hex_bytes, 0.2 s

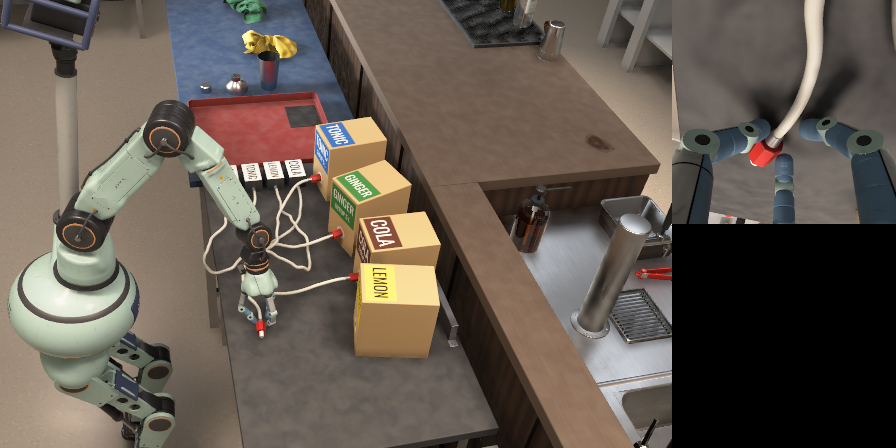R -96 1485 1271, 12 95 -29, 99 -8 14, 32, tips 0 -23 147, 20 13 146, -22 13 147. Base. Camera 1504, 4 67 75, 100 -7 0

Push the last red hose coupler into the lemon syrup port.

800800800800800800D6C8008298007E57EC80081D7E3800800800800
